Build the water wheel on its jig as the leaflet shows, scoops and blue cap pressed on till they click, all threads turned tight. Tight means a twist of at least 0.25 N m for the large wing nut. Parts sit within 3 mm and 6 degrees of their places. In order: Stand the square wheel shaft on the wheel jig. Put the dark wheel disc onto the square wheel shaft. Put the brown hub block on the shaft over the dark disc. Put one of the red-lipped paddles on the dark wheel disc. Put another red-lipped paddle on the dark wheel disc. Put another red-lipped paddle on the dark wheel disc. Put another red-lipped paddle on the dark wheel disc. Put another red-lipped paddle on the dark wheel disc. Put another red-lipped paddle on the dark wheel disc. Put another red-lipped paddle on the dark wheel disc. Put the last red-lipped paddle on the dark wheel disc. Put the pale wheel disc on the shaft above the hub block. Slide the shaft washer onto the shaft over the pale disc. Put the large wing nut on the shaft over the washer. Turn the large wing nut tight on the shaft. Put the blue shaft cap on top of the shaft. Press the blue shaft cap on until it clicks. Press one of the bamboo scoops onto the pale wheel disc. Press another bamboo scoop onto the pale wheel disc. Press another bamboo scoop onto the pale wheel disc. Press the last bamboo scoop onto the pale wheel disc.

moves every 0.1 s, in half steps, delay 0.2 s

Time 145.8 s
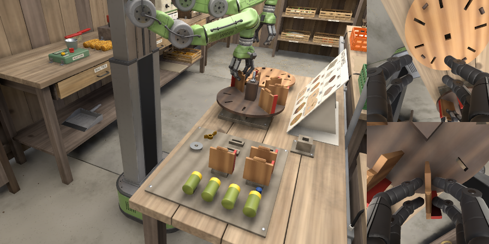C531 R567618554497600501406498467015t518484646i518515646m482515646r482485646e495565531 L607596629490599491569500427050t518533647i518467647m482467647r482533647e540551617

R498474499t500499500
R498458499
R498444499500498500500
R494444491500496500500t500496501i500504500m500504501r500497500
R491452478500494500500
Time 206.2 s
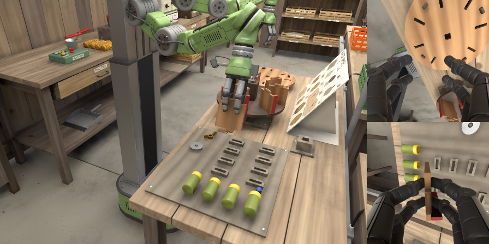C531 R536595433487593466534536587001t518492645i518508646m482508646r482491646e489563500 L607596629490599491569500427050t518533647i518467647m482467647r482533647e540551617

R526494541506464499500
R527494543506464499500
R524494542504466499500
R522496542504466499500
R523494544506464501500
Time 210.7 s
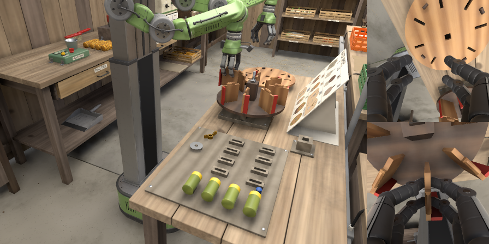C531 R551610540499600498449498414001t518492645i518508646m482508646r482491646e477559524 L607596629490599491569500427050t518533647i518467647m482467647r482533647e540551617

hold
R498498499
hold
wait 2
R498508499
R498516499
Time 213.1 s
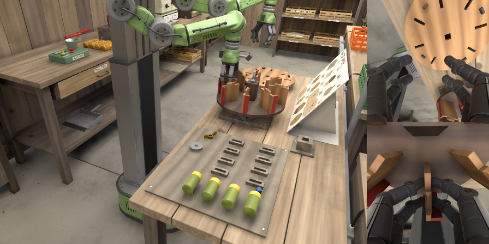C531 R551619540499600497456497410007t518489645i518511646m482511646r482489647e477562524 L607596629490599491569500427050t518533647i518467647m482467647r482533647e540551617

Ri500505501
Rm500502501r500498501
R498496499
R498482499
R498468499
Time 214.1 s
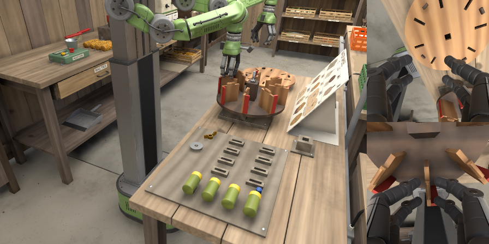C531 R551609540498600499451498413022t518481646i518519647m482519647r482481647e477559524 L607596629490599491569500427050t518533647i518467647m482467647r482533647e540551617

R505490497503534503500i500508500
R505492495503536503500
R505490495503536503500
R503490497504534501500
R503490497504534501500
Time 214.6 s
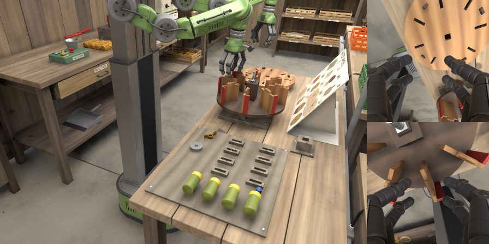C531 R553606539495600503426498433050t518467646i518533647m482533647r482468647e481558524 L607596629490599491569500427050t518533647i518467647m482467647r482533647e540551617

R505490497502536501500
R505492495502536501500
R505492495504534499500
R505490497504534499500
R503490497502534501500
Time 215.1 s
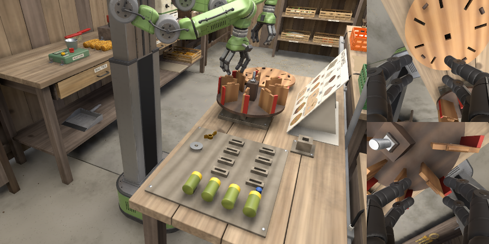C531 R555604539496600507408499461050t518467646i518533647m482533647r482468647e483559524 L607596629490599491569500427050t518533647i518467647m482467647r482533647e540551617

R503490497502534501500
R505490497502534500500
R505490495502536500500
R503490495502536500500e501502498
R503490497502534500500e500500498
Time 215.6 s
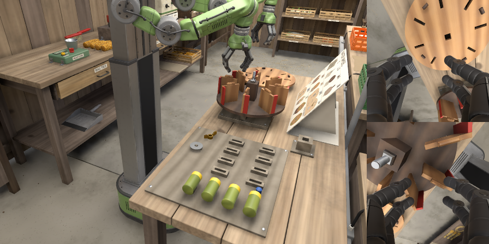C531 R557601538498599511400499493050t518467646i518533647m482533647r482468647e484560524 L607596629490599491569500427050t518533647i518467647m482467647r482533647e540551617

R503490497501534498500
R503490497501534498500
R503492497502536500500
R505492497502536500500
R505490495502534500500
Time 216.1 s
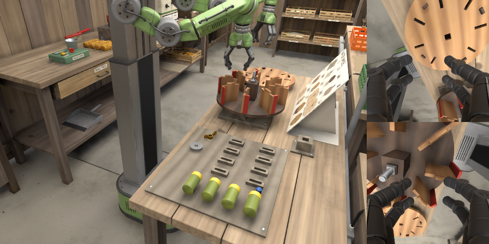C531 R559599538503599512403500526050t518467646i518533647m482533647r482468647e484561523 L607596629490599491569500427050t518533647i518467647m482467647r482533647e540551617

R505490495500534500500
R503490497500534500500
R503490497500534498500
R503490497500532498500
R501492498500530500500
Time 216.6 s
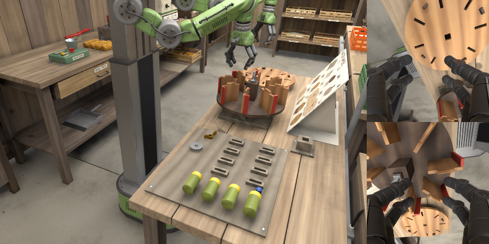C531 R561597537507599511417500556050t518467646i518533647m482533647r482468647e485563523 L607596629490599491569500427050t518533647i518467647m482467647r482533647e540551617

R501494498500522500500
R501496498500514500500
R500498498500508500500
hold
hold
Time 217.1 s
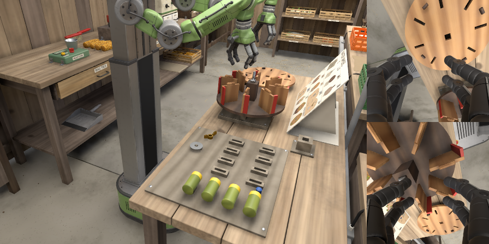C531 R563595536510599509431500572050t518467646i518533647m482533647r482468647e486564523 L607596629490599491569500427050t518533647i518467647m482467647r482533647e540551617

hold
B500503500
B500510500
B500520500
B500531500
B499540500
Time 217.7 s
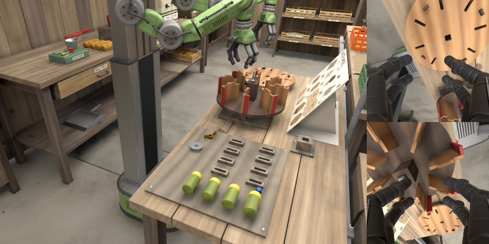C531 R563595537510599510431500573050t518467646i518533647m482533647r482468647e487564525 L608596630490599491569500427050t518533647i518467647m482467647r482533647e540551619

B499547500
B500552500
B500554500
R498498499 B499553499
B499550499
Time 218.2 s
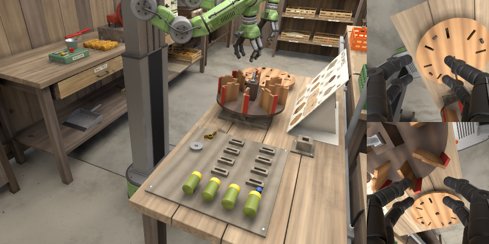C531 R574595560510599509431500573050t518467646i518533647m482533647r482468647e496564545 L619596653490599491569500427050t518533647i518467647m482467647r482533647e550551639

B500545500
B500539500
B500530500
B500520500
B500509500
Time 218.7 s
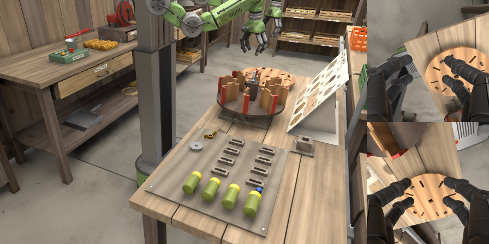C531 R585595583510599509431500573050t518467646i518533647m482533647r482468647e507564568 L630597676490599491569500427050t518533647i518467647m482467647r482533647e561551662

hold
hold
hold
hold
hold
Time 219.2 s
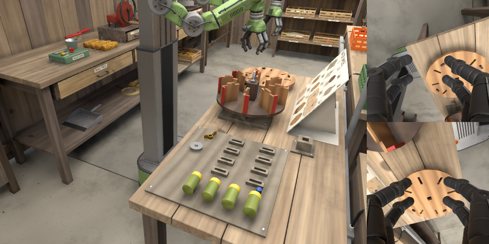C531 R586595584510599509432500573050t518467646i518533647m482533647r482468647e510564573 L631596677490599491569500427050t518533647i518467647m482467647r482533647e564551666

hold
hold
hold
hold
R495514497 L503508487
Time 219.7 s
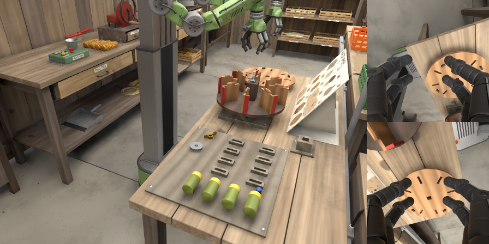C531 R587595586510599509431500573050t518467646i518533647m482533647r482468647e510564573 L631597679490599491569500427050t518533647i518467647m482467647r482533647e564551667

R498534499 L513524478e511506495
R500558500e498514500 L525544465e517510492
R500578500e491504498 L534558453e524524488
R496592499 L541568445
R494600499501500498500 L543572440
